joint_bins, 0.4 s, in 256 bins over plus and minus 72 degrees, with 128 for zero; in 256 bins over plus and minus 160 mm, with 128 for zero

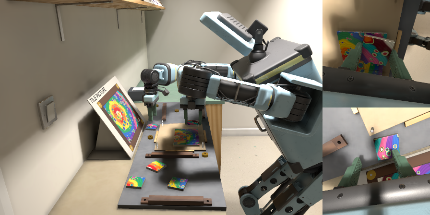R joints 119 23 -86 75 89 -94 -119, 598 -126 71, 0 1 -100, 15 99 1, 63. L joints 136 10 -101 108 -76 78 -5, 393 -23 79, 0 0 -100, -99 17 0, 54. Torso joints 375. Base. Camera 410 1130 558, 11 -94 -33, -99 -9 -5

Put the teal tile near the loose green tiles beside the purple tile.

128 128 128 126 128 128 127 147 125 113 126 113 128 126 143 102 128 128 128 128
